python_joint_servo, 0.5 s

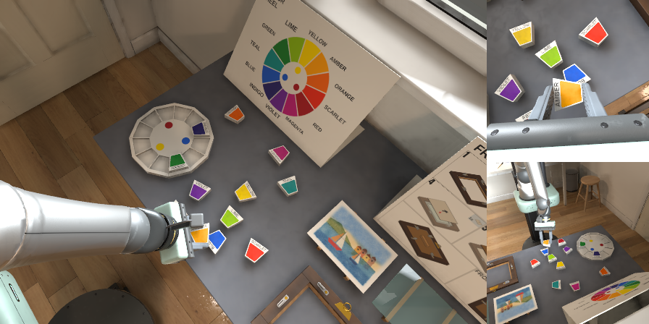R joints 2 31 5 135 50 -18 156, 492 -24 71, 44 -18 -88, -44 -90 -3, 42. Torso joints 462. Camera 457 -178 771, 29 30 -91, 76 -65 3
arm.servo_j([0.037, 0.546, 0.092, 2.348, 0.880, -0.320, 2.724])
arm.gripper.move(0.042)
torso.move(0.462)

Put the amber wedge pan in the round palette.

arm.servo_j([0.108, 0.561, 0.278, 2.344, 0.635, -0.304, 2.656])
arm.gripper.move(0.032)
